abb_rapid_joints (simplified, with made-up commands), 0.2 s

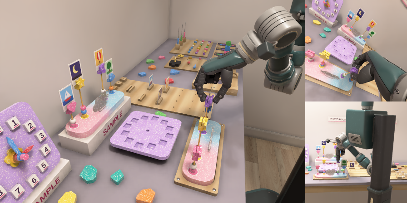R joints 1 -2 -33 130 -40 -109 48, 398 -63 971, 5 -1 -100, 81 -59 5, 18, tips 16 30 125, 24 62 126, 6 62 125, -10 41 62, -22 39 56. Torso joints 801. Base. Camera 669 381 1255, -20 -83 -52, -97 23 1
MoveAbsJ [0.6,-1.8,-32.9,130.4,-40.0,-108.9,47.8], v10, fine, tool0;
g_MoveTo 17.8;
Set_thumb [15.6,29.7,124.6];
Set_index [24.2,62.5,126.0];
Set_middle [6.0,62.4,125.5];
Set_ring [-9.8,40.7,62.0];
Set_little [-21.7,39.4,56.2];
Set_torso [801.1];
Set_base [0.0,0.0,0.0];

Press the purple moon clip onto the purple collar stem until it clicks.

MoveAbsJ [1.0,-2.0,-32.8,130.7,-40.1,-109.5,47.2], v20, fine, tool0;
g_MoveTo 21.3;
Set_thumb [15.7,28.0,124.7];
Set_index [24.2,63.9,126.1];
Set_middle [5.9,64.2,126.2];
Set_ring [-9.8,40.8,61.7];
Set_little [-21.2,39.5,56.5];
